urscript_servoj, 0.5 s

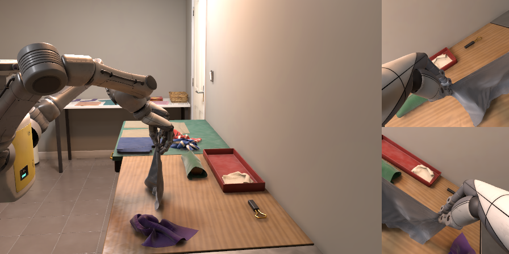R joints 132 60 -119 99 -76 45 -121, 627 -103 232, -1 14 -99, 100 6 0, 0, tips 17 44 135, 24 53 135, 9 54 137, -12 51 131. L joints 119 65 -100 122 81 -56 85, 628 104 232, -2 -14 -99, -100 8 1, 0, tips 18 -47 134, 27 -53 135, 9 -52 136, -11 -52 132. Torso joints 556. Base. Camera 577 -1319 571, 13 97 -21, 99 -13 1
servoj([2.2978, 1.0506, -2.0796, 1.7233, -1.3283, 0.7874, -2.1119]) # right
rq_move(255) # right
set_thumb([0.017, 0.044, 0.135]) # right
set_index([0.024, 0.053, 0.135]) # right
set_middle([0.009, 0.054, 0.137]) # right
set_ring([-0.012, 0.051, 0.131]) # right
servoj([2.0755, 1.1403, -1.7529, 2.1215, 1.4082, -0.9854, 1.4906]) # left
rq_move(255) # left
set_thumb([0.018, -0.047, 0.134]) # left
set_index([0.027, -0.053, 0.135]) # left
set_middle([0.009, -0.052, 0.136]) # left
set_ring([-0.011, -0.052, 0.132]) # left
set_torso([0.556])
set_base([0.000, 0.000, 0.0000])

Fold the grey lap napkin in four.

servoj([2.2018, 0.9936, -2.0699, 1.6123, -1.3335, 0.7431, -2.1639]) # right
rq_move(254) # right
set_thumb([0.021, 0.077, 0.118]) # right
set_index([0.021, 0.036, 0.127]) # right
set_middle([0.006, 0.041, 0.130]) # right
set_ring([-0.012, 0.052, 0.131]) # right
servoj([2.0106, 1.0787, -1.7850, 2.0104, 1.3605, -0.9221, 1.4566]) # left
set_thumb([0.022, -0.077, 0.119]) # left
set_index([0.020, -0.035, 0.127]) # left
set_middle([0.006, -0.042, 0.130]) # left
set_ring([-0.011, -0.052, 0.131]) # left
set_base([0.000, 0.000, 0.0004])
